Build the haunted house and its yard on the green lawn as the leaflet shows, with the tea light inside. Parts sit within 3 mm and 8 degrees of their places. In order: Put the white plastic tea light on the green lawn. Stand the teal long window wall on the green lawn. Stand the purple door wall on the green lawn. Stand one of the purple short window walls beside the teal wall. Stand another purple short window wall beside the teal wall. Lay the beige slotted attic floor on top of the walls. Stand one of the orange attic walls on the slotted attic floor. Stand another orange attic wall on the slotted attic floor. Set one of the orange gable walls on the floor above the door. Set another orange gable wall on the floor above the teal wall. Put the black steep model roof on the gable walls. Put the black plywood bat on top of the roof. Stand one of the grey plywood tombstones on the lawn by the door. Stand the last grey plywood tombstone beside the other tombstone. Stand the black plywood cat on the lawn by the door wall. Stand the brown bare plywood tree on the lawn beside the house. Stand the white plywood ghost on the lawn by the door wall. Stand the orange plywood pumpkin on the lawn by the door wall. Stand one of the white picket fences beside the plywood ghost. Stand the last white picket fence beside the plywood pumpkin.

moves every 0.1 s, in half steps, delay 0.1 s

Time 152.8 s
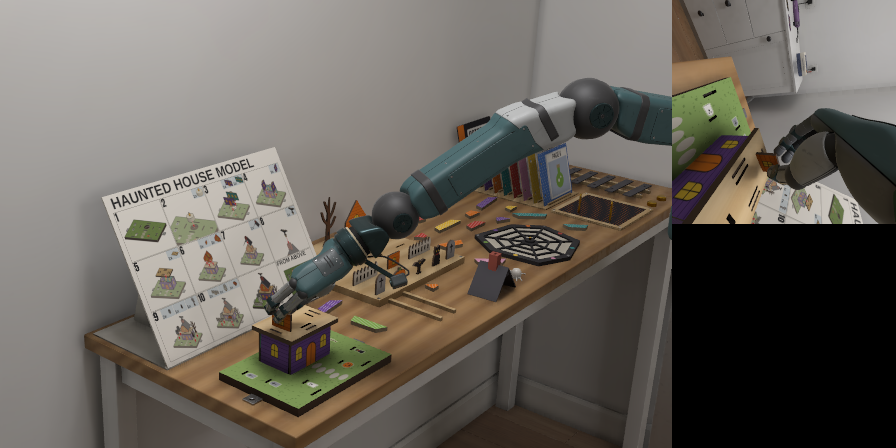C521 R485678620445578531441490420014t515532625i521561626m504562626e604599652

R500462500
R500472500
R500484500
hold
hold
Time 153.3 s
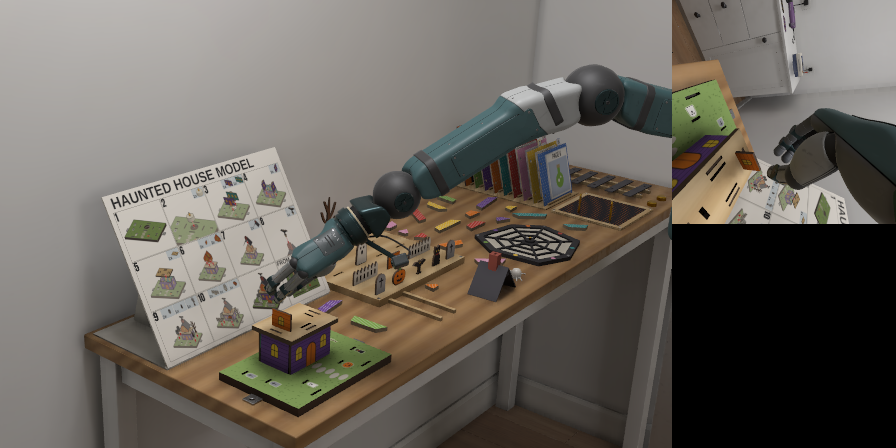C521 R485671620445578531441490420014t515532625i521561625m504562626e606594652

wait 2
R515500519500502500500
R531498540502504499500
R545496564503504501500
R557498576503506501500
R561502585504508500500
